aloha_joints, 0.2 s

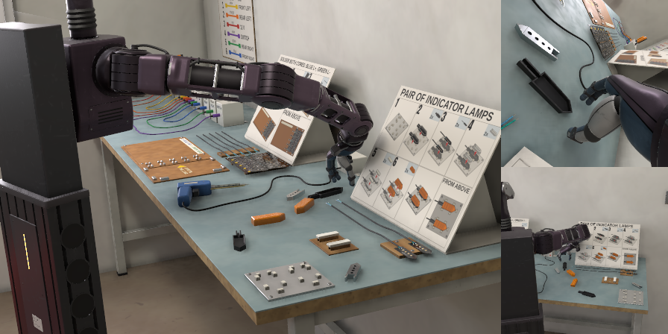R joints 80 50 -113 53 -30 52 69, 561 -318 30, 23 -4 -97, 15 99 0, 48, tips 13 9 104, 20 70 106, 5 70 105, -8 34 56, -18 33 50. Torso joints 661. Base. Camera -876 -1655 615, 62 74 -26, 75 -66 -7
[1.398, 0.876, -1.971, 0.926, -0.531, 0.910, 1.197, 0.60, 0.013, 0.009, 0.104, 0.020, 0.070, 0.106, 0.005, 0.070, 0.105, -0.008, 0.034, 0.056, -0.018, 0.033, 0.050, 0.661, 0.000, 0.000, 0.000]

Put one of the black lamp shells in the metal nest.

[1.412, 0.912, -1.983, 1.002, -0.547, 0.873, 1.217, 0.61, 0.013, 0.008, 0.105, 0.020, 0.070, 0.106, 0.005, 0.070, 0.105, -0.008, 0.034, 0.056, -0.017, 0.033, 0.050, 0.661, 0.000, 0.000, 0.000]
